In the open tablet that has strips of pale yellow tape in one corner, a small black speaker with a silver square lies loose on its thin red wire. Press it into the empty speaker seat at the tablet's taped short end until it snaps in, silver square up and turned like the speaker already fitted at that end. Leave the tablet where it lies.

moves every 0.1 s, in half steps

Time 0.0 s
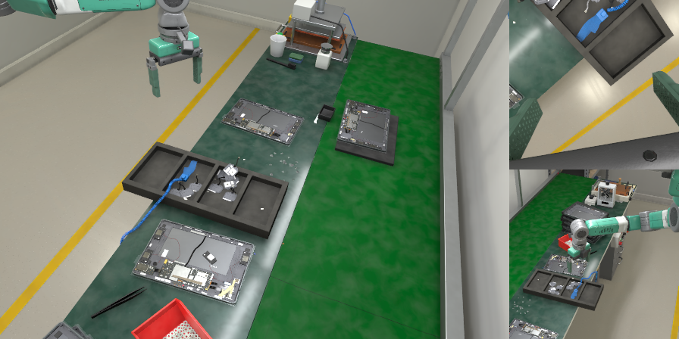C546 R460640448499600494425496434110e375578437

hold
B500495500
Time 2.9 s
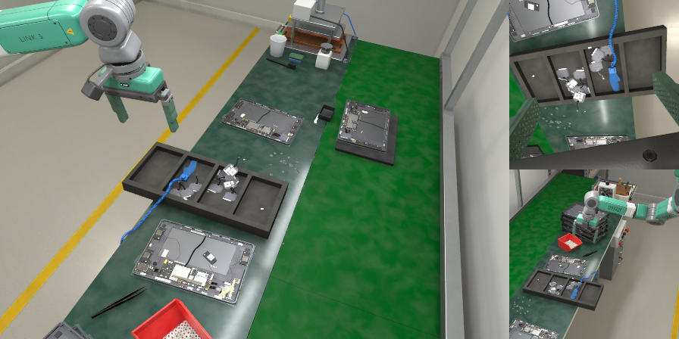C546 R453630399515599507408512538110e359587406

R516482484518564496500e510514515
R514482482520564498500e512514517
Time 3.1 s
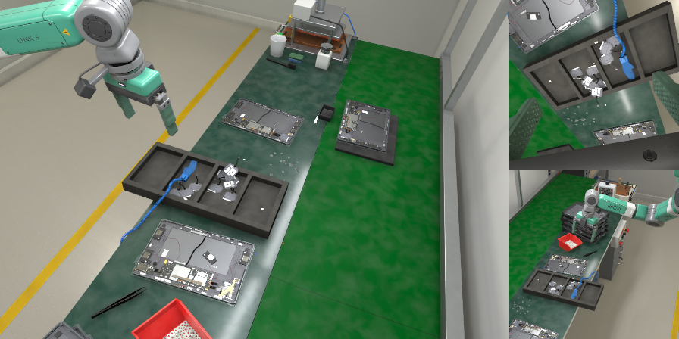C546 R454628397519598509420510559110e360589408

R516482482522564498500
R516482484522564498500
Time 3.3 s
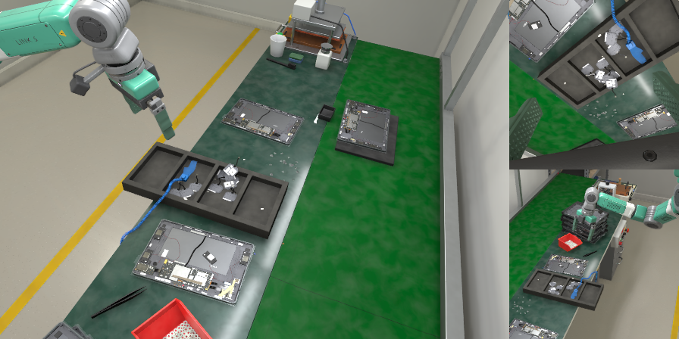C546 R456627396522597512436505577110e361590409

R516482484522562500500
R519482486524562501500
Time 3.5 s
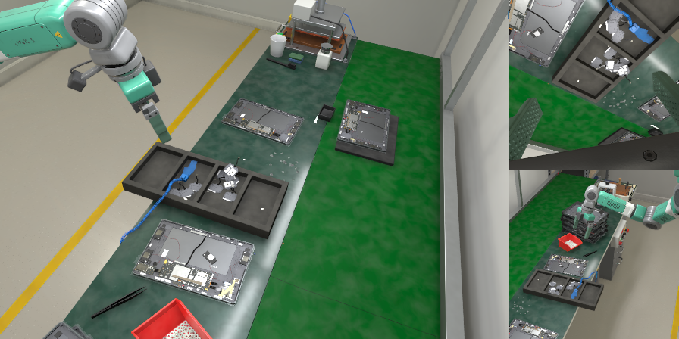C546 R458625394525596514455498589110e362590410

R519480486524560501500
R518480484524560501500e502486486
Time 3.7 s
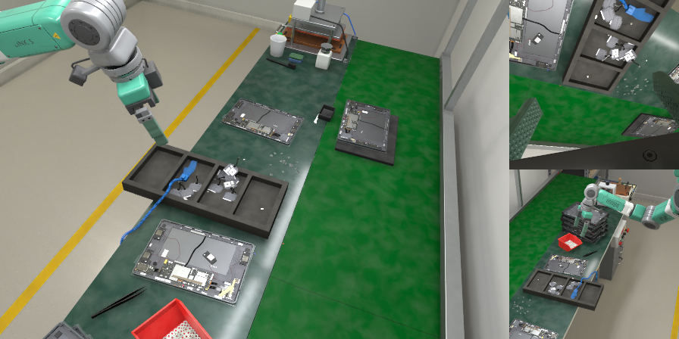C546 R460623392528594517476490596110e364590410

R518480484526562503500e502484484
R520478482528562503500e504482483
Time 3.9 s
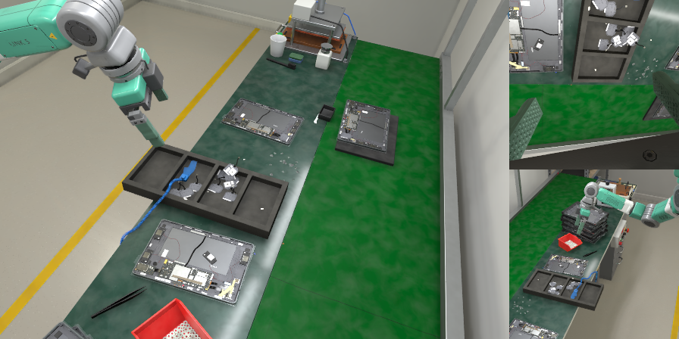C546 R461621390531593519498481598110e364588408

R523480487530560503500e507482487
R522478483531560505500
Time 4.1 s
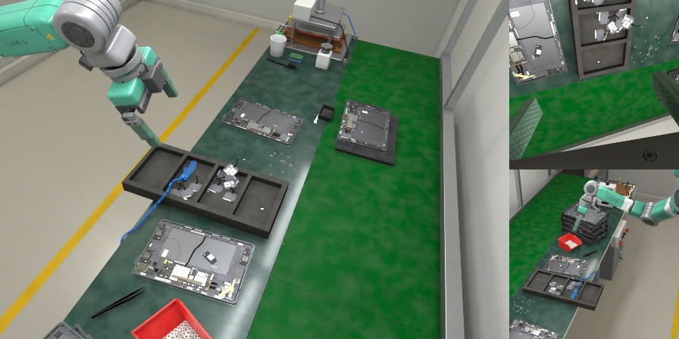C546 R464618389535591522519470593110e365586406

R522478483531558507500
R523478485533558506500e511484489
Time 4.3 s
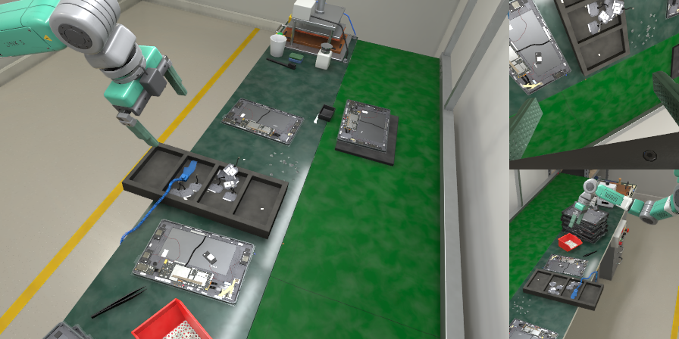C546 R466616387538589525539461583110e367584406

R522478483533558506500e509482487
R522478481533556508500
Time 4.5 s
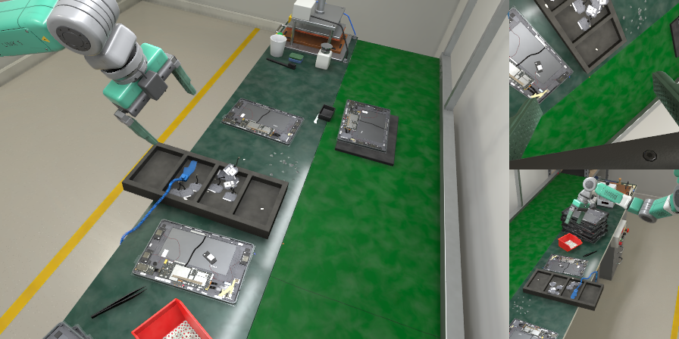C546 R468614386541587527556453568110e367582404

R524476483535556508500
R524476483535556510500
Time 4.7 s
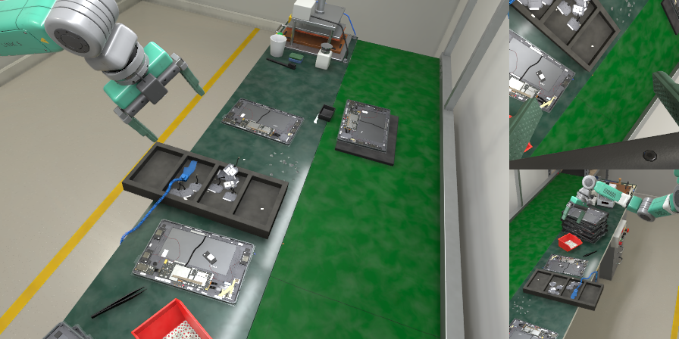C546 R471611384544585529570447549110e369581404

R524478481537554510500e513476487
R526478481538554512500
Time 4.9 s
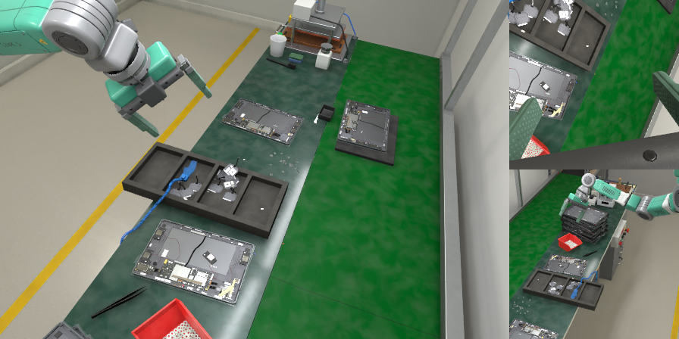C546 R474609382547583532579445526110e371579403

R524476477540554512500
R526476479540552512500
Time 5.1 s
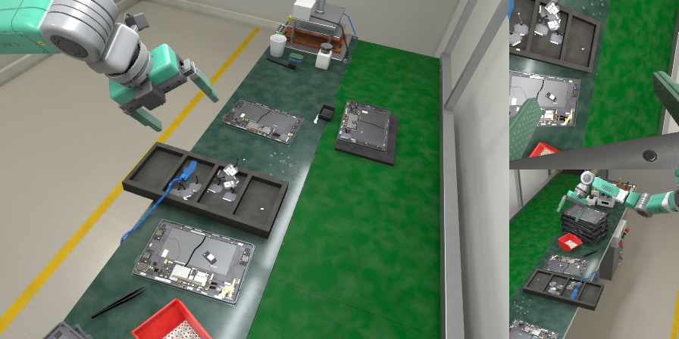C546 R476606380549580534585447502110e373576402

R524476477540550514500e517470486
R524476477542550516500
